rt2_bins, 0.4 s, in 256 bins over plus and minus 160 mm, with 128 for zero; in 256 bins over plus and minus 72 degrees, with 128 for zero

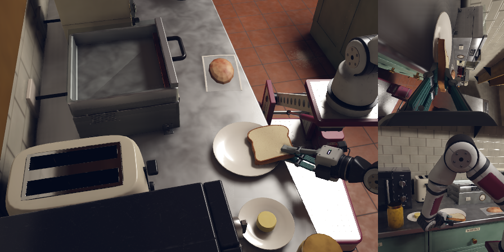R 476 -274 38, -57 -75 -33, -20 -27 94, 10. Camera 1100 -551 881, -65 0 -76, 0 100 -1

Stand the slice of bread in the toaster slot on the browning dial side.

0 129 125 140 127 124 128 234
